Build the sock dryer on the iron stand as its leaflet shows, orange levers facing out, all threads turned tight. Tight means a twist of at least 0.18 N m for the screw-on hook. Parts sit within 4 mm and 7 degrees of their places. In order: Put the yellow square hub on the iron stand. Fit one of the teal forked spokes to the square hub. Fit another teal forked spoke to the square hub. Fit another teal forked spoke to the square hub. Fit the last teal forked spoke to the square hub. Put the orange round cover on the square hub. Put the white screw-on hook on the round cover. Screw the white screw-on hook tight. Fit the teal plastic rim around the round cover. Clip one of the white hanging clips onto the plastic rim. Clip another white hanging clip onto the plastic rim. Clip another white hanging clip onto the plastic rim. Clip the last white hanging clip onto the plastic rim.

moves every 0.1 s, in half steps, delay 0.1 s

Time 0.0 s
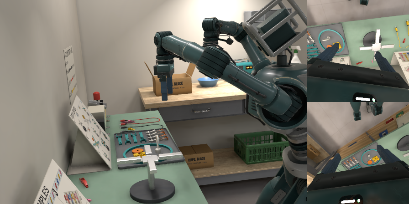C514 R563569650500600500478500402110e612528707 L509578586500600500478500402110e543538521

hold
R500496500 L500496500
R500482500e500482500 L500482500e500482500
R500466500e500464500 L500466500e500464500
R500454500e500456500 L500454500e500454500
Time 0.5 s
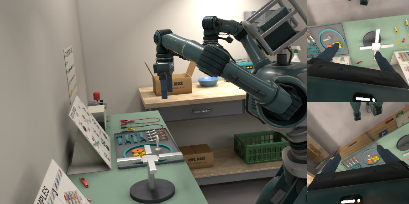C514 R562566650500600500478500402110e612527707 L509575586500600500478500402110e543537521

R500446500e500456498 L500446500e500454502
R500448500e500456498 L500448500e500456502
R500456500e500458500 L500456500e500458500
R500462500e500458500 L500462500e500460500
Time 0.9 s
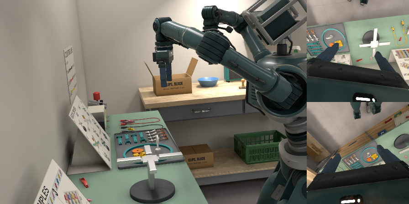C514 R563555650500600500478500402110e612517706 L509564586500600500478500402110e543527521

R500462500e500460500 L500462500e500460500
R500466500e500462502 L500466500e500462498
R500476500e500464504 L500476500e498466496
R500490500 L500490500
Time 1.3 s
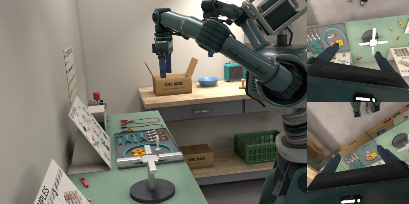C514 R563547650500600500478500402110e612506707 L509556586500600500478500402110e543516521

hold
hold
hold
hold
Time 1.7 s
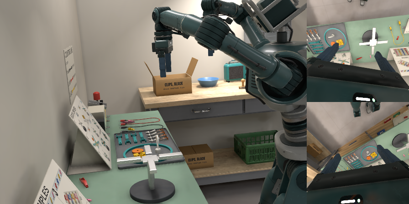C514 R563547650500600500478500402110e612506707 L509556586500600500478500402110e543516521

B500500501
B501500507
B503499517
B505498528
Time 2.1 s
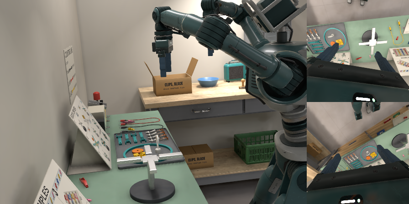C514 R562547650500600500479500402110e611506707 L509555585500600500479500402110e543516520

B506497538
B507497547
B509496555
B510496562
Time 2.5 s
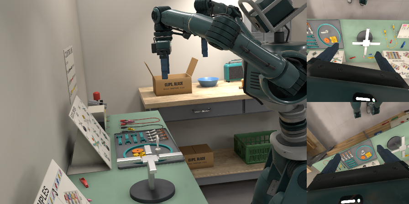C514 R553547643500600500491500400110e597506705 L509555572500600500492500400110e550516513

B511496569
B512496574
B513495578
B513495579
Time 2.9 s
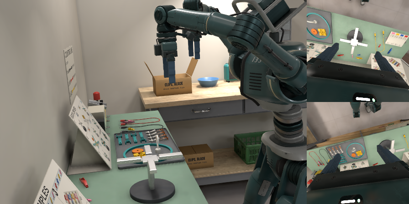C514 R539547628500600500513500401110e570506699 L511555549500600500513500401110e563516501

B513495580
B513495579
B513495577
B512496574
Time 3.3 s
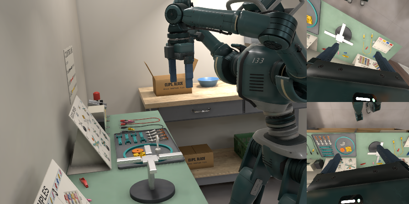C514 R529547609500600500536500407110e542506685 L520555526500600500536500407110e582516491

B511496569
B510496562
B509496554
B507497546
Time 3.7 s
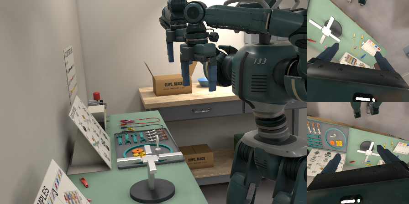C514 R523547589500600501555500417110e516506664 L533555506500600500556500417110e603516485

B506498537
B504498527
B502499516
hold
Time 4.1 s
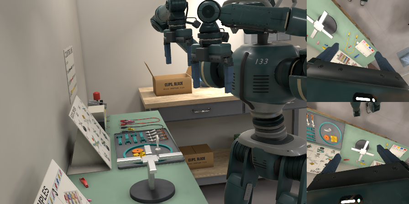C514 R522547581500600501562500422110e510506656 L539556499500600500562500422110e610516485

hold
hold
hold
R493518510500500500460 L515500489
R481538523500502500460 L533500478
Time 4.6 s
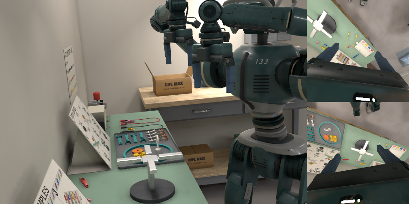C514 R522547581500600500562500422110e509507656 L539555499501600500563500422110e612516484

R468564538500504500460 L550500467
R459586550500504500460e479558557 L562500458
R453598557500504500460e482570565 L567500454
R453602559500504500460 L568500456
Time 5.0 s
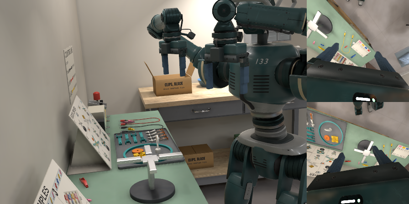C514 R516560589500600500561500421080e505515663 L549555493500600500563500422110e621518480

R451604561500504500460e482604563 L556500463
R451604561500504500464 L541500474
R451604561500506502500 L521500487
R451604561
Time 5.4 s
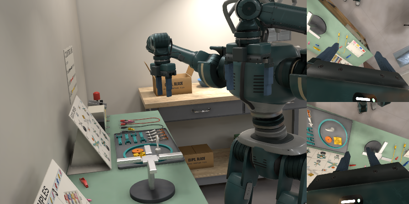C514 R505582602501600500558499419044e502536677 L561556484500600500563500422110e633522477

R451604561500504500500
R449604561502506500500
R449604561502506502500
R451604561500504502500
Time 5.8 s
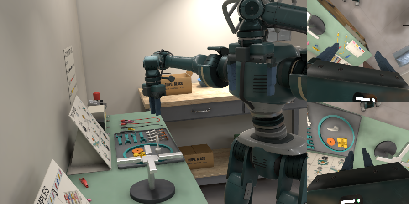C514 R493608617501600500555500417026e510559692 L562555484500600500563500422110e634522477

R451604561500504502500e538530532
R451604561502504502500e525506523
R453602557502504502500e513496513
R457596551500504502500e502496504
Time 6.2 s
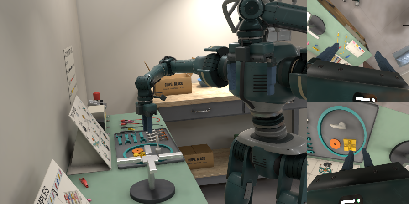C514 R483631630500600500553500415026e516563697 L562555484500600500563500422110e634522477

R470576534e492494494
R485554517500502500500
R494528504
R498508500
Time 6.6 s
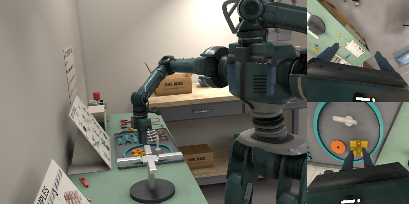C514 R478646636501600500551500414026e514561695 L562555484501600500563500422110e634522477

hold
hold
hold
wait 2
R494494494500518502500
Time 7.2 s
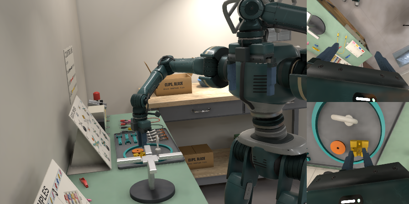C514 R478646636500600500551500414026e515561695 L562555484501600500563500422110e634522477

R489490491500534502500
R489498491500536500500
R492508492498528500500
R496508496498516500500
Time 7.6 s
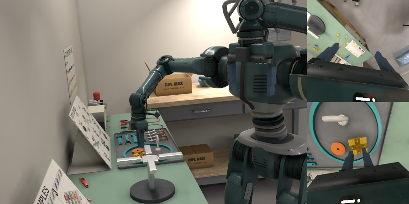C514 R475646634500600500530500405026e513561694 L562555484501600500563500422110e634522477

hold
R500500500500500500500
hold
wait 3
R502514500
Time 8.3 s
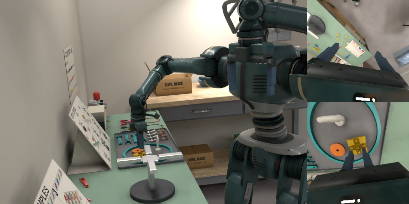C514 R475646634500600499528500404026e512561694 L562555484501600500563500422110e634522477

R502528500502498500500
R500530502
R500526500
R500520500
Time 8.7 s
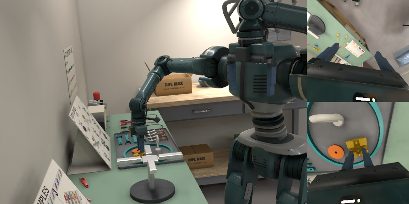C514 R476652634500600500528500404026e510561691 L562555484501600500563500422110e634522477

R500514500
R500508500
hold
hold
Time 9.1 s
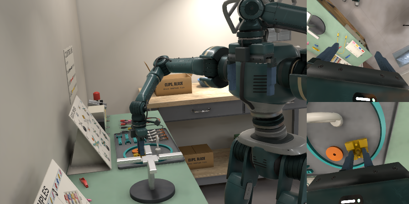C514 R476654634500600500528500404026e509561691 L562555484501600500563500422110e634522477

hold
R500500500500500500474
hold
hold
hold
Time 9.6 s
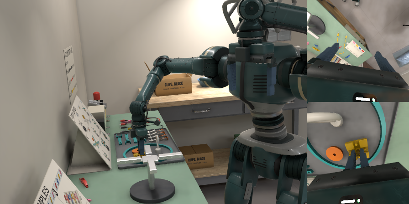C514 R476654634500600500528500404009e509561691 L562555484501600500563500422110e634522477

hold
hold
R500490500
R500474500
R500450496
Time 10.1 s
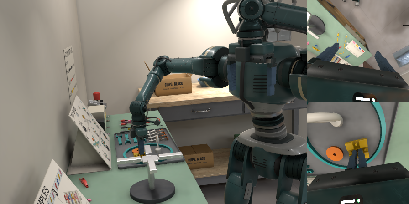C514 R476653634500600500528501404006e510561692 L562555484501600500563500422110e634522477

R501428488500502500500
R504412470
R507406448500504498500
R508412425500506498500
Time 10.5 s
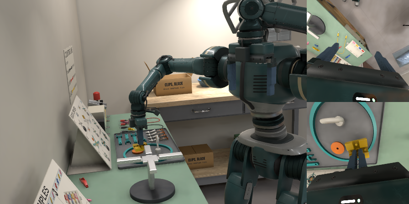C514 R476639631499600500528500404006e512561694 L562555484501600500563500422110e634522477

R511422409500506500500
R512432401500506500500
R512440395500506500500
R512448391500508500500
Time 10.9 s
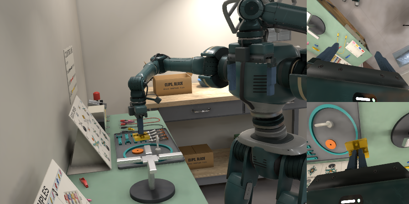C514 R479620609500600500523500403006e499555680 L562555484501600500563500422110e634522477

R513456387500508500500
R513462385498506500500e454466400
R513468383498506500500e462468394
R513476381498508500500e470476390
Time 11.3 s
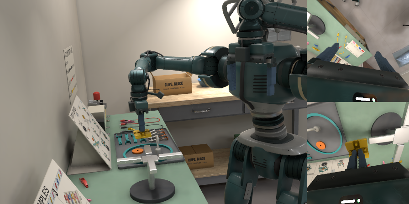C514 R482611585500600500517500402006e489549657 L562555484501600500563500422110e634522477

R515486381498508500500e479480385
R515502385498508500500 Le502496502
R514518393498508500500
R509532419 L500500500
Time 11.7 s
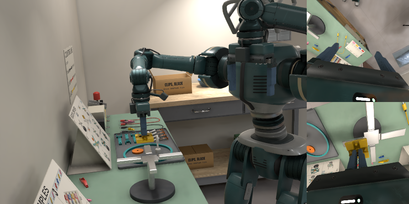C514 R486609559500600500511500401006e486546633 L562555484501600500563500422110e634521477

R504542460500502500500
R499534488
R500518500
hold
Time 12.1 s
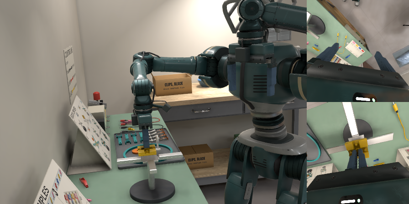C514 R487616551501600500509500400006e486549627 L562556484501600500563500422110e634521477

R500500500
hold
hold
hold
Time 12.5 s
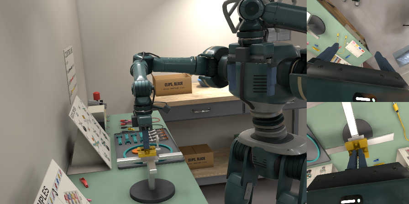C514 R487616551500600500509500400006e486549627 L562556484501600500563500422110e634521477

hold
R508506502500498500500
R514512501
R512516499500498502500
R506516498
R502514500
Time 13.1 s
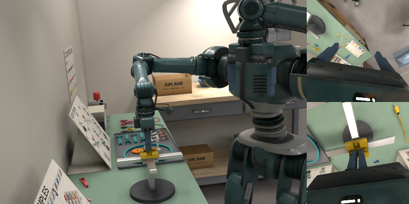C514 R489619551500600500511500401006e486550626 L562556484501600500563500422110e634521477

R500512500
R500508500
hold
hold
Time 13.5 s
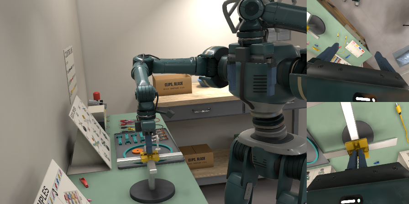C514 R489621551500600500511500401006e486551626 L562556484501600500563500422110e634521477

hold
R500500500500500500515
hold
hold
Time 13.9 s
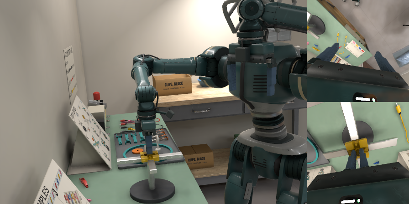C514 R489621551500600500511500401016e486551626 L562556484501600500563500422110e634521477

hold
R500490500
R500470500
R497454518500506500509
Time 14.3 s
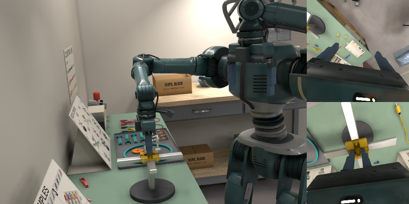C514 R489618551500600500511500401021e486550626 L562556484501600500563500422110e634521477

R493448547500516500500
R489462581500526500500
R484484605500534498500
R483502619500538498500
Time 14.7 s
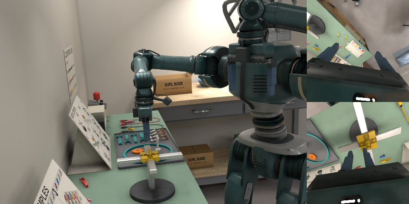C514 R487611563499600500497500400030e486547637 L562556484501600500563500422110e634521477

R483512621500538500500
R481516621502536500500
R481520621502534500500
R483522619502534500500
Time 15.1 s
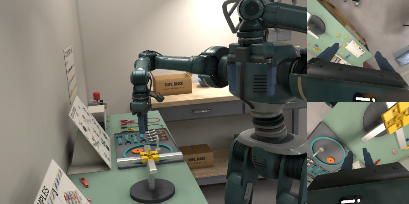C514 R483613590500600500469500405030e491550662 L562556484501600500563500422110e634521477

R483524619500534500500
R483526619500534500500
R483528619502534498500
R483530617502532498500
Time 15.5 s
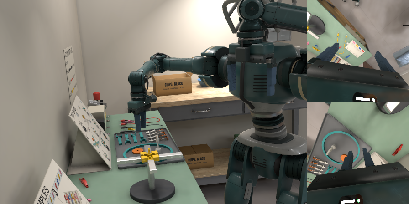C514 R479618616500600499446499416030e504557685 L562555484501600500563500422110e634521477

R481530617502532500500e578526564
R481530617502532500500e577532556
R481532617500532500500e573526546
R483534617500534500500e566516536
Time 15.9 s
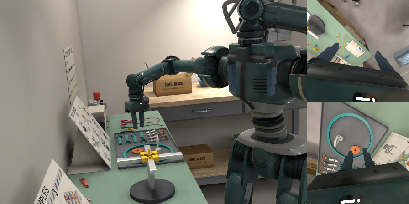C514 R474625641500600500427500431030e520563699 L562555484501600500563500422110e634522477

R483536617502534500500e556512527
R483536615502532500500e549512521
R483538613500532500500e541510516
R483542613500534500500e529506510
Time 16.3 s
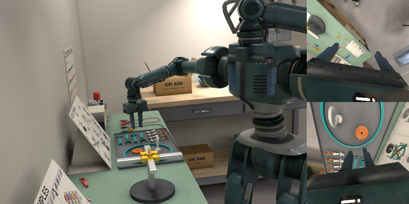C514 R469634670501600499411500454030e535566707 L562555484500600500563500422110e634522477

R483544613502536500500e520504507
R484548607502536500500e508510502
R484552597500534502500
R488550575500526502500
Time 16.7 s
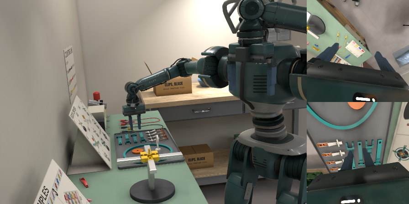C514 R466644693501600499402500479030e537568707 L562555484500600500563500422110e634521477

R492546543502514500500
R495532516502506500500
hold
R500502500
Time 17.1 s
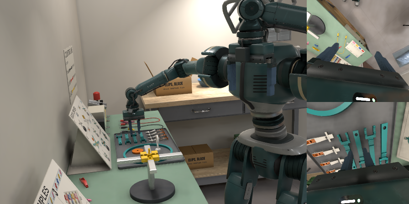C514 R464651699501600500401501486030e535568706 L562556484501600500563500422110e634521477

hold
hold
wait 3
R494514500
R490526501498500502500
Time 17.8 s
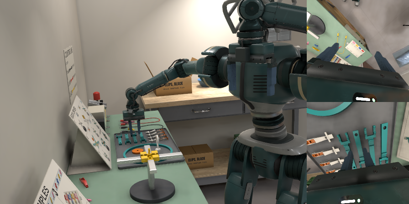C514 R465651699500600500401500486030e535568706 L562556484501600500563500422110e634521477

R492528498
R498526500500498500500
R502520500
R500514500500500500500
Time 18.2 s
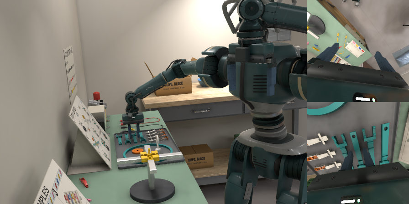C514 R463656699500600500401500486030e531568705 L562555484501600500563500422110e634521477

R500508500
hold
hold
R500500500500500500470
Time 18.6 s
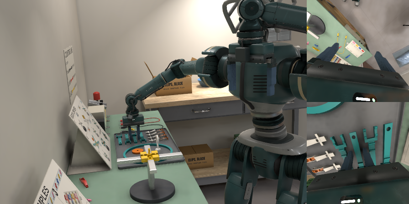C514 R463658699500600500401500486030e530568704 L562556484501600500563500422110e634521477

hold
hold
hold
hold
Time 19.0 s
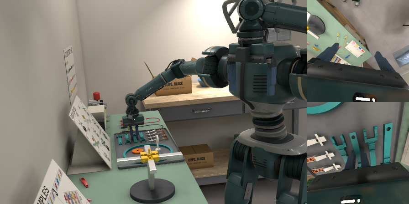C514 R463658699500600500401500486015e530568704 L562556484501600500563500422110e634521477

hold
R500496500
R500480500
R500460498
R501436486500496500500
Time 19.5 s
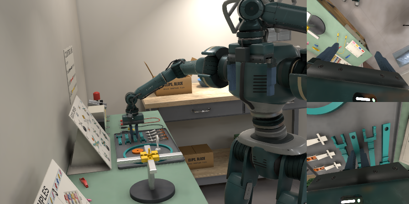C514 R463654699500600500401500486015e532568705 L562556484501600500563500422110e634521477

R502416468500488500500e529492512
R503412442500478500500e516496507
R503416416500470500500e504496502
R504428396500466500500e490496497
